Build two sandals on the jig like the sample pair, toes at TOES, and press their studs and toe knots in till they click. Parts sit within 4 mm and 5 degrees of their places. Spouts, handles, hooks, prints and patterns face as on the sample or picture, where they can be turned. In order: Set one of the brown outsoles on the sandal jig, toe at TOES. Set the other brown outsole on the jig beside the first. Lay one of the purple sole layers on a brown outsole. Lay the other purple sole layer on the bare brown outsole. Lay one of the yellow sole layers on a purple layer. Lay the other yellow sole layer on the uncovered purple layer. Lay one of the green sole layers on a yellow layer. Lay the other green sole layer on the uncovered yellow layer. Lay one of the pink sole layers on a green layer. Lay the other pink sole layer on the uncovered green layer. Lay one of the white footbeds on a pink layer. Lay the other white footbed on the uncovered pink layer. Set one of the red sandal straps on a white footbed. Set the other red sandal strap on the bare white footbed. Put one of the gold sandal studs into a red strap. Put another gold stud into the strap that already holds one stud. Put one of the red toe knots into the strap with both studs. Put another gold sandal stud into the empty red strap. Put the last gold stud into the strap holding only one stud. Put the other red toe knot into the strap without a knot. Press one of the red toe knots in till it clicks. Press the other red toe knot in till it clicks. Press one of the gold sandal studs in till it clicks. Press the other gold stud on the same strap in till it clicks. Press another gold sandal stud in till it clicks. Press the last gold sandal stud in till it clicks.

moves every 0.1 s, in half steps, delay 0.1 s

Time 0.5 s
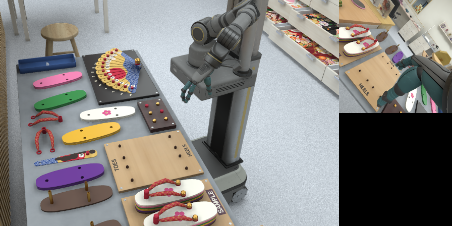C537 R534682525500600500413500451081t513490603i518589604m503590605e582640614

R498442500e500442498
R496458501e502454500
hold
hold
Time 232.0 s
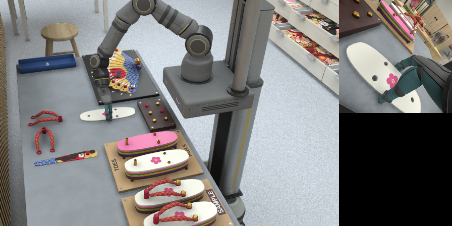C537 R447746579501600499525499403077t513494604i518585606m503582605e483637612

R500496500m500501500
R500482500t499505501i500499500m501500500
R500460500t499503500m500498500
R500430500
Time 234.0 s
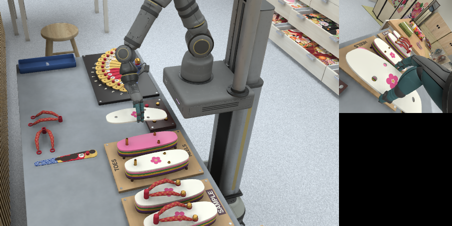C537 R485715534503600500533499405076t512495604i518585605m503583605e510613596

R541538455500498498500
R521530478
hold
hold
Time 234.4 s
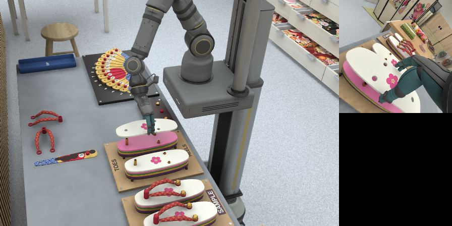C537 R492720526504600500533499406076t512495604i518585605m503583605e507615593

hold
hold
R496508501499500496500
R496516503501500492500
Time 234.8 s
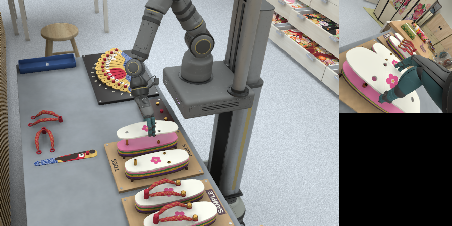C537 R492721526504600500534498406076t512495604i518585605m503583605e507615593

R494522503500500490500
R496522503500500490500
R496518503501500492500
hold
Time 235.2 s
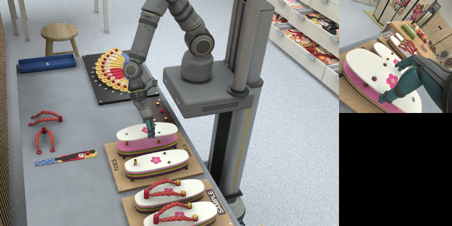C537 R492724526509600500534497406076t512495604i518585605m503583605e502618592

hold
Rt501502501
R500498500
hold
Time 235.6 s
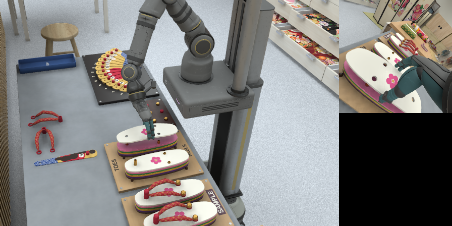C537 R492725526510599500533497406077t513495604i518585605m503583605e501619592

hold
R500504500502500498500
R500508500501500496500
R500514500
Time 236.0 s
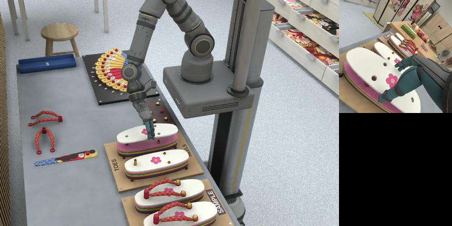C537 R492725526511599500533497406076t513495605i518585605m503583605e501619592

R500518500
R498522502
R500526502
R498526500e486514490
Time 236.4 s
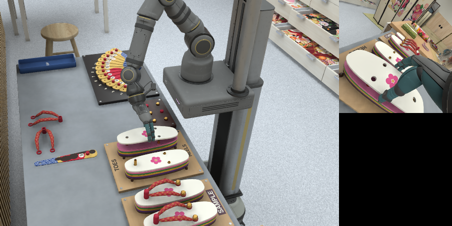C537 R492728526512599501533497406076t513495605i518585605m503582605e498621591

R498526500t499502500
R498526500
R500526502t499503499i500495500m500495500
R500520502
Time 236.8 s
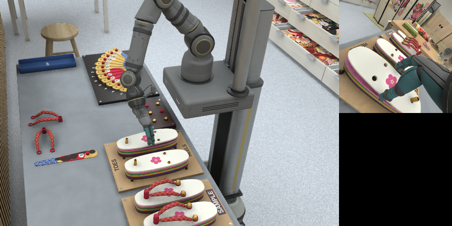C537 R492732526512599501533497406073t513497605i518585605m503581605e496624590

Rt500499500i500495500m500495500
Ri500495500m500495500
Ri500495500m500494501
Ri500495500
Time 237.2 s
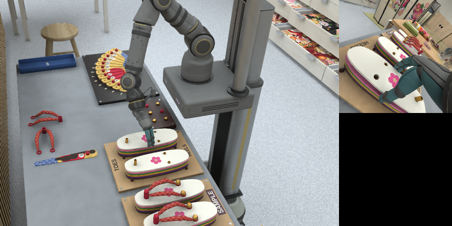C537 R492734526512599500533496406071t512494604i518578605m503578605e495625590

Ri500495500
Ri500507500m500506500
Rt500497500i500512500m500513500
Rt500495499i500514499m500517500
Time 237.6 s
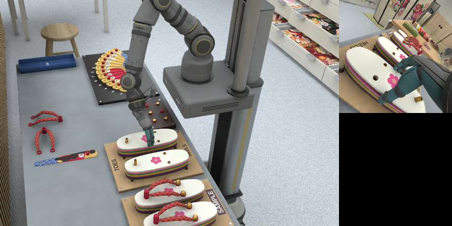C537 R492734526512599500533496406070t513494604i518575606m503578605e495625590

Rm500513499
Rm500502499
Rm500497500
hold
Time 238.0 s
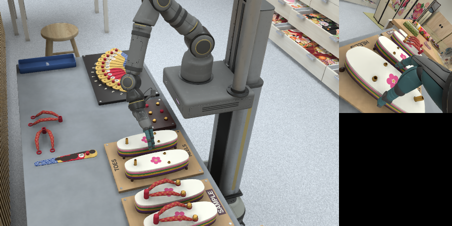C537 R492734526512599501533497406081t512489603i518588605m503592605e495625589

hold
R500498500502500502500
R500500500506500509500m500499500
R500500500509500519500
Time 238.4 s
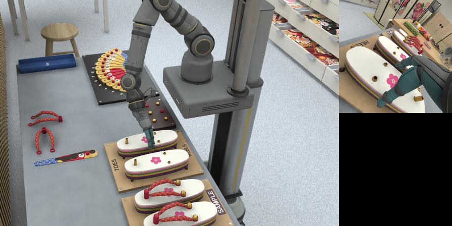C537 R492734526511599502533498406081t512489603i518588605m503590605e495624589

R500502500512502524500
R500502500512502526500
R500500500
R500500500506500511500
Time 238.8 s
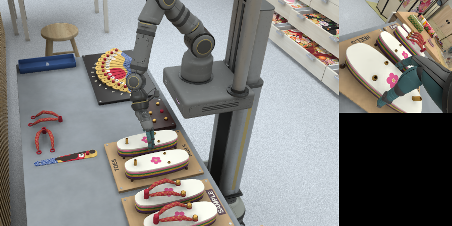C537 R492735526500600507533507406081t512489603i518588605m503590605e499622587

R498498500
hold
hold
hold
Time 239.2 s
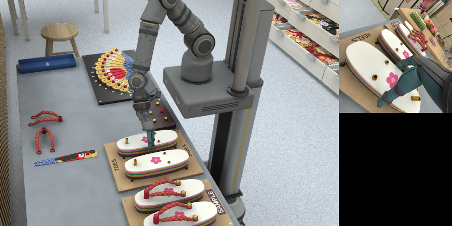C537 R491735526497600509532510406081t512489603i518588605m503590605e501621586

R498482500t500503501i500498501m500497500
R496460501500502500500t500506502i500496501
R480432501498508500500t501523504i500485503m500492501
R462416504498518500500t500502500i500499500m500499500
R434422505498530500500t500496499i500504499m500501500
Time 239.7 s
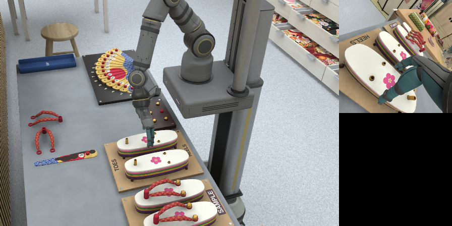C537 R491730526497600509531510406074t513497605i518581606m503586605e504618587

R412442507498540498500m500502500
R396466507498548498500
R388484509496552499500
R386494509496552501500
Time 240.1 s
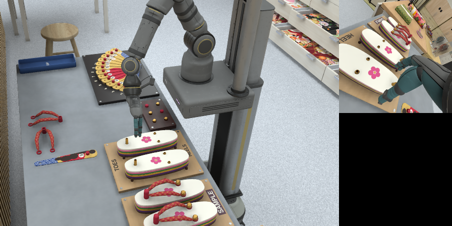C537 R477720527499600508510508401080t513493604i518585605m503586605e508615590

R386498509496552501500
R386500509496552503500
R386500509496552503500
R386500509496552503500
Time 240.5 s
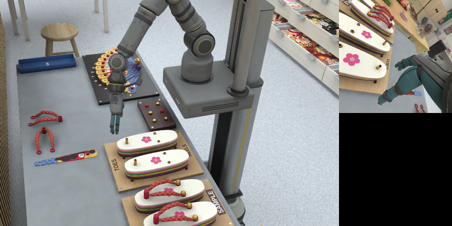C537 R460720528501600506483506402080t513493604i518585605m503586605e504618589

R386498509496554503500
R386498509496554503500
R388498509496554503500
R388498509496552503500
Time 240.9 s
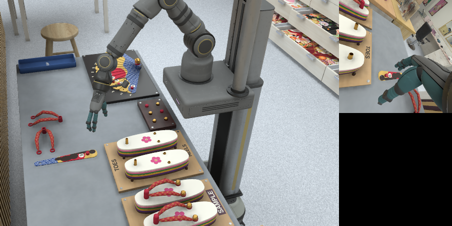C537 R443719529502600504455505411080t513493604i518585605m503586605e500622585

R388498509498552502500
R388498509499552504500
R388498509499552504500
R388498509497552505500
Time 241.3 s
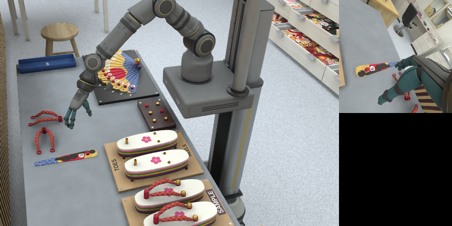C537 R427720530502600503435504424080t513493604i518585605m503586605e498626580

R388500509497552505500
R388502509497552505500
R390506506499552504500
R395520505499550504500
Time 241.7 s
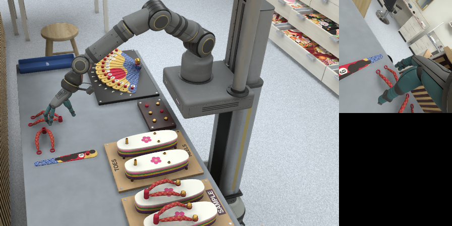C537 R408720532501600501415501448080t513493604i518585605m503586605e493638570

R406538506499544504500
R432550505499532504500
R460552503
R482540503500510502500
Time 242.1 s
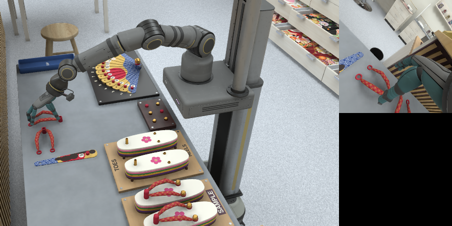C537 R394725532500600500405500468080t513493604i518585605m503586605e489654566

R492522503500504502500
hold
hold
R500500502
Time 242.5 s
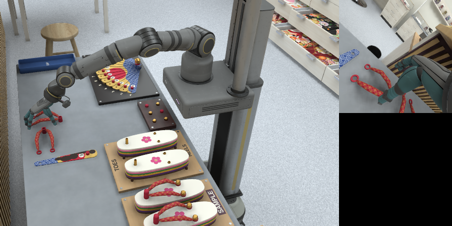C537 R393729533499600501404499471080t513493604i518585605m503586605e488656565

hold
R500502500
R500516500498500500500
R502534500
R502552500
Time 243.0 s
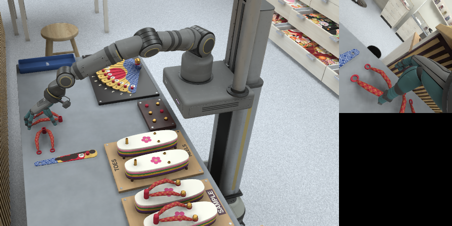C537 R393730533499600500404499471080t513493604i518585605m503586605e488657565

R502562500498500500500
R500558500
R500548500
R500530500
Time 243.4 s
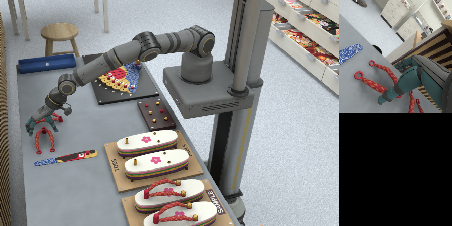C537 R393739532498600500404498471080t513493604i518585605m503586605e486662565

hold
hold
hold
hold
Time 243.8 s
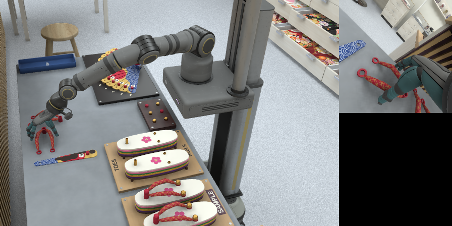C537 R393742532498600499404498471080t513493604i518585605m503586605e486664566

Rt500503500i500498500m500498500
Rt500505500i500496500m500496500
Rt500505500i500496500m500496500
Rt500504500i500496500m500496500
Rt500504500i500496500m500495500
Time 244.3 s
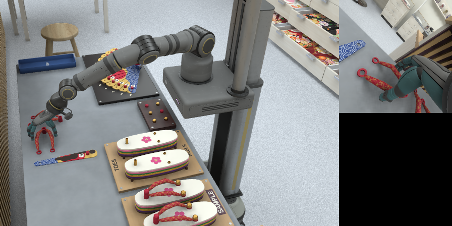C537 R393742532498600499404498471069t513499605i518580606m503582605e486664566

Rt500504500i500496500
Rt500504500i500496500m500495500
Rt500504500i500496500m500495500
Rt500499500i500501500m500495500
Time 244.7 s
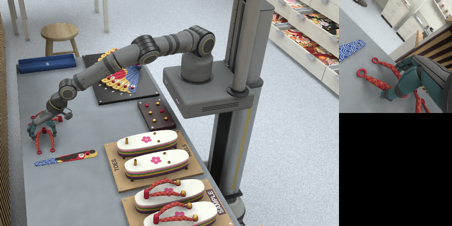C537 R393742532498600499404498471061t513502605i518576605m504576605e486664566

Rt500499500m500495500
Rm500495500
Rt500505500i500498500m500500499
Rt500510500i500495500m500500499
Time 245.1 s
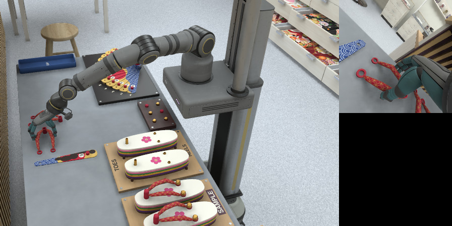C537 R393742532498600499404498471062t513501604i518577606m503572606e486664566

hold
R500496500i500495500m500497500
R500480500m500496500
R500460500e511476494
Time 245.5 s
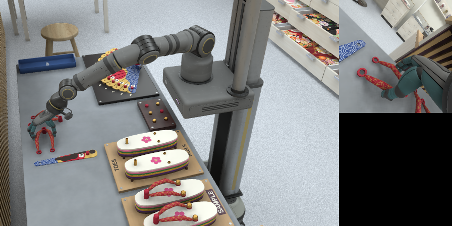C537 R393741532498600499404498471058t513504604i518576605m503574605e486663566

R500430502e513458494
R502404502500498500500e519444493
R512384498500494500500e526424498
R527378493500488500500
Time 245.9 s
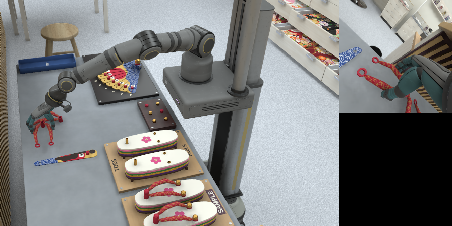C537 R393732532498600499404498470058t513504604i518575605m503573605e488659565

R556396483500476500500
R583422474500464500500
R604456466500454498500
R613478463500448498500
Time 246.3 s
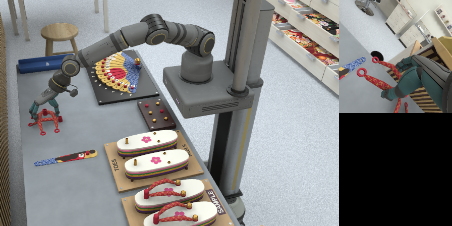C537 R401716529498600499409498459058t513504604i518575605m503573605e493644566

R617492462502446498500
R617496462502446500500
R617498462500448500500
R617498462500448500500
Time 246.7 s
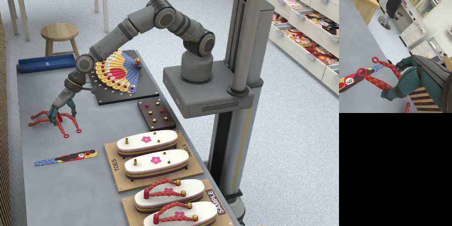C537 R421715523498600499426498432058t513504604i518575605m503573605e500629573

R615498463500448498500
R615498463500446498500
R615498463500446498500
R615500463500446500500
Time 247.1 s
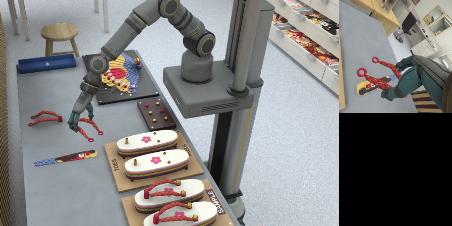C537 R439714516499600499448498415058t513504604i518575605m503573605e502623580

R615500463500448500500e516482513
R615500463500448500500
R615498463500448498500
R615498463500448498500
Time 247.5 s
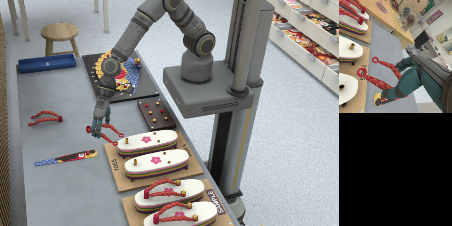C537 R457715510499600499474498404058t513504604i518575605m503573605e505620582

R615498463500448498500
R613498463500448500500
R613500463500448500500
R613500463500448500500
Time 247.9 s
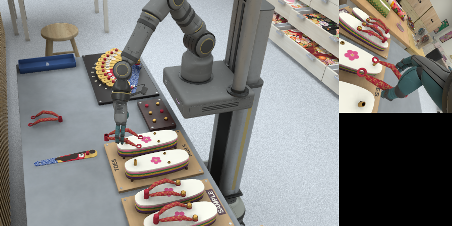C537 R473714505499600498498498400058t513504604i518575605m503573605e506619582

R613504463500448498500
R606510466500452498500
R585522474500462498500
R558528482500472500500
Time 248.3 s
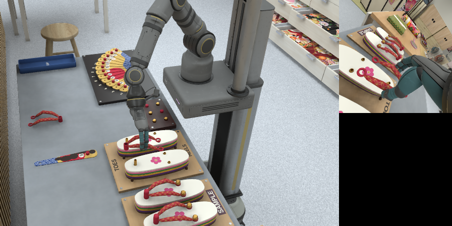C537 R492716499500600498527498404058t513504604i518575605m503573605e507620579

R533522490
hold
R504504499
hold
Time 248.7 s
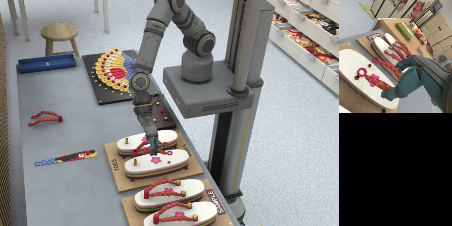C537 R496719497500600499533499406058t513504604i518575605m503573605e506621577

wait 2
R498506500
R500514500498500500500
R500518498
R500518498498500502500
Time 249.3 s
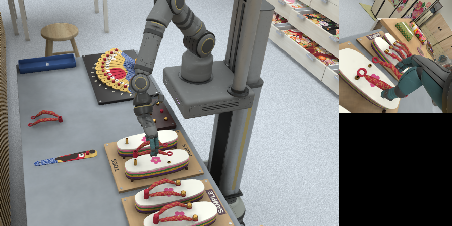C537 R496720497500600498533498406058t513504604i518575605m503573605e505623577

R498512498
R498508500
hold
hold
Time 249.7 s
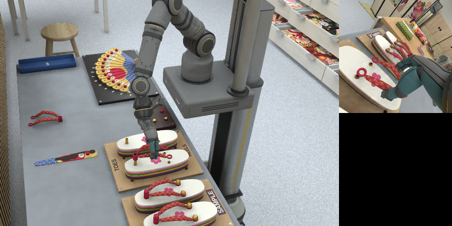C537 R496722496499600498534498406058t513504604i518575605m503573605e504623576

hold
R498504502
R498508502
R498514502
R498516502
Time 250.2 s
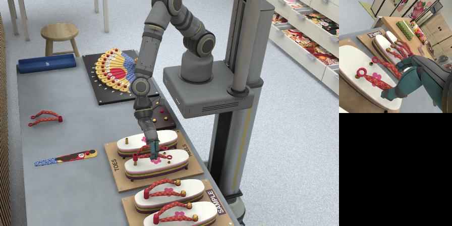C537 R496723497499600498533498406058t513504604i518575605m503573605e503624576

R498520502
R500522502
R500522502
R500520502
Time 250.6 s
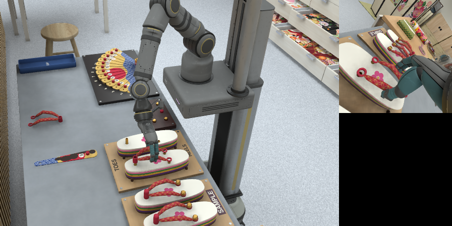C537 R496727497499600498533498406058t513504604i518575605m503573605e501626575

R498514502e497508492
hold
hold
hold
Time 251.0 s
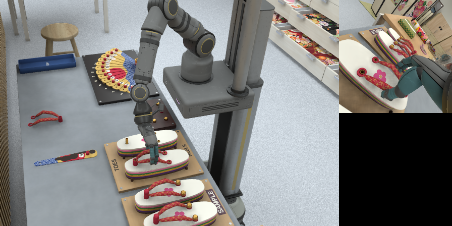C537 R496729497499600498533498406058t513504604i518575605m503573605e501627574

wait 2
Rt500504500i500498500m500499500
Rt501500500i500499500m500499500
Rt500499500i500501500m500501500
Rt500499500i500502500m500502500
Rt500498500i500503500m500503500
Rt500497500i500503500m500503500
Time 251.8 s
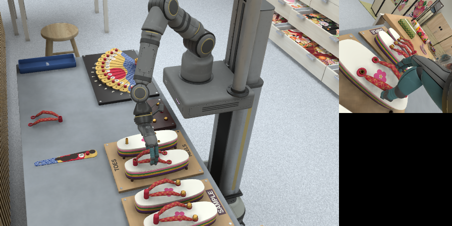C537 R496729497499600498533498406062t513502604i518577605m503575605e501627574

Rt500492500i500508500m500509500
Rt500492500m500509500
Rt500495500m500507500
hold
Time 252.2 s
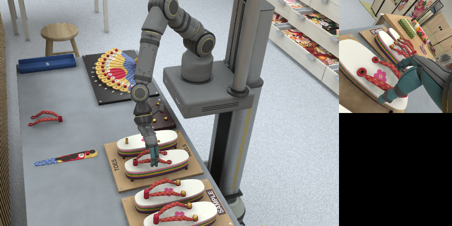C537 R496729497499600498533498406080t513493604i518586605m503585605e501627574

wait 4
R498490502
R495472505
R480456513500502500500
R456442530500504500500
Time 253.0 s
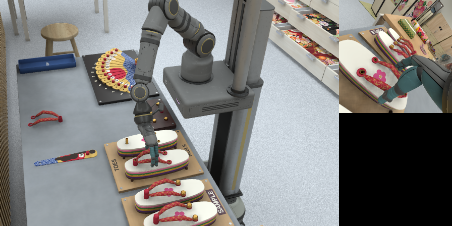C537 R495727497499600498533498406080t513493604i518586605m503585605e502625575

R429446550500506500500
R406460568500508498500
R390478581500510498500
R381492587500512498500
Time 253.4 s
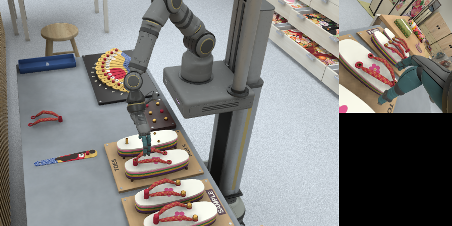C537 R485719504499600498530498405080t513493604i518586605m503586605e503621582

R377498587500512500500
R375500588502512500500
R375500590502510500500
R375500590502510500500
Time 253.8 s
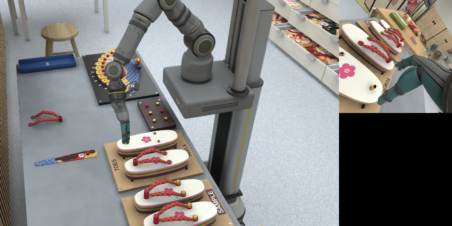C537 R466719517499600498524498403080t513493604i518586605m503586605e498623587

R375500590500512500500
R377500589500512500500e463528520
R377500587500512500500
R377500587500512500500
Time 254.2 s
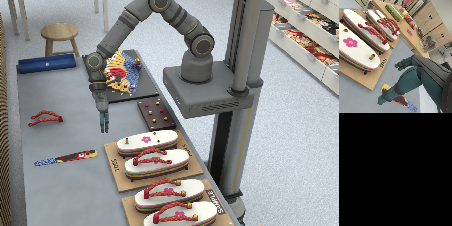C537 R447719531500600498518498402080t513493604i518586605m503586605e492627591

R377500587500512500500
R377500589500512500500
R381502587502510500500
R388502582502510500500
